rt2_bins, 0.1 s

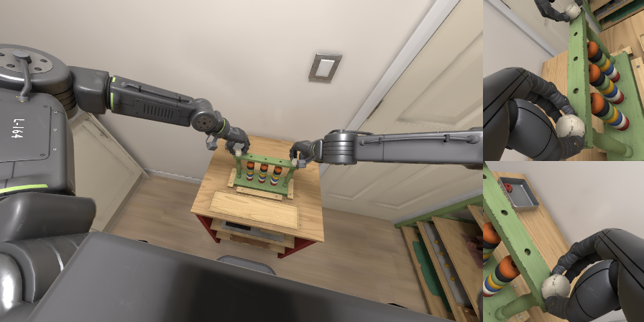R 485 -104 1008, -1 1 -100, 91 41 0, 20, tips 12 24 104, 20 57 105, 5 57 105, -9 36 47, -18 35 43. L 488 104 1007, 1 1 -100, -46 89 1, 20, tips 13 -23 104, 20 -55 105, 4 -56 105, -9 -36 47, -18 -35 43. Base. Head 12 54. Camera 125 15 1467, 57 12 -81, 21 -98 0

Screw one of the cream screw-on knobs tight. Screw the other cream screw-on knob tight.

0 128 128 128 128 128 96 237 128 128 128 128 128 128 128 128 128 128 128 128 128 128 128 128 128 128 128 127 93 238 128 128 128 128 128 128 128 128 128 128 128 128 128 128 128 128 128 128 128 128
